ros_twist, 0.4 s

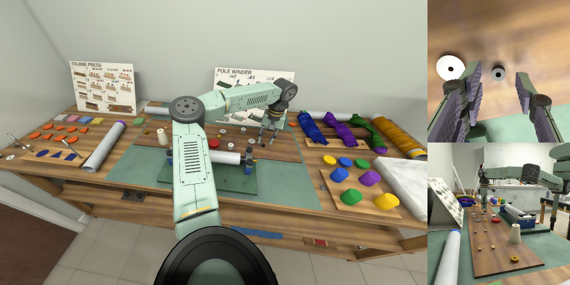R 742 -232 55, 0 0 -100, -36 -93 0, 38. Base. Head 2 45. Camera 237 3 531, 71 2 -71, 3 -100 0

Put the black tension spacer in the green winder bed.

twist: {linear: {x: -0.003, y: 0.004, z: -0.042}, angular: {x: 0.00, y: 0.00, z: 0.00}}
gripper: {position: 0.038}
cmd_vel: {linear: {x: 0.000, y: 0.000}, angular: {z: 0.000}}
head: {pan: 0.00, tilt: 0.00}
